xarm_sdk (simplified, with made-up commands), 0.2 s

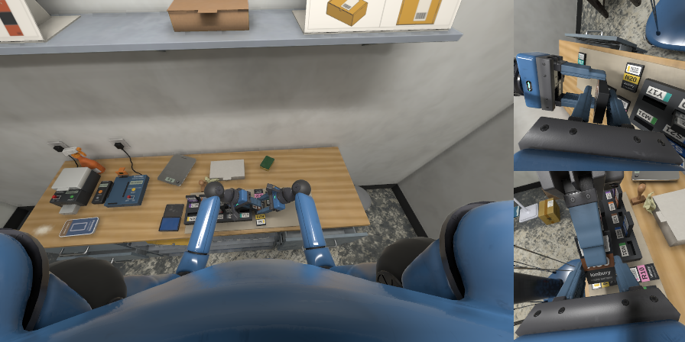R 396 -39 177, 0 71 -70, 100 0 0, 51. L 396 -14 193, 0 -70 -71, 0 71 -70, 29. Base. Camera 100 -4 947, 54 -3 -84, -6 -100 0
right.set_servo_cartesian([396.0, -38.8, 177.2, -179.8, -45.2, 89.7])
right.set_gripper_position(465)
left.set_servo_cartesian([396.2, -14.1, 193.5, -135.3, 0.0, 179.6])
left.set_gripper_position(264)
base.move(0.0, 0.0, 0.0)

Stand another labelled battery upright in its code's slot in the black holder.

right.set_servo_cartesian([395.9, -38.8, 177.4, -179.8, -45.2, 89.8])
right.set_gripper_position(431)
left.set_servo_cartesian([396.3, -19.1, 188.2, -135.3, 0.1, 179.7])
base.move(0.1, -0.1, 0.0)
